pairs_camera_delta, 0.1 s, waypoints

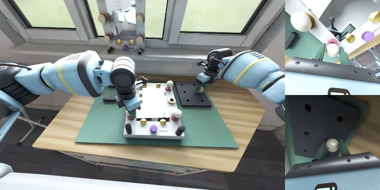R 356 -34 592, 1 68 74, 88 -36 32, 38. L -54 76 430, 0 68 74, 51 63 -58, 42. Base. Camera 461, 0 -67 -74

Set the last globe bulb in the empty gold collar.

R: position x=+0 y=+0 z=+0 rotation rx=+0.0 ry=+0.4 rz=+0.3 grip=-5 | L: position x=+0 y=+0 z=+0 rotation rx=+0.0 ry=+3.2 rz=+3.5 grip=+5 | base forward=+0 left=-1 turn_left=+0.0
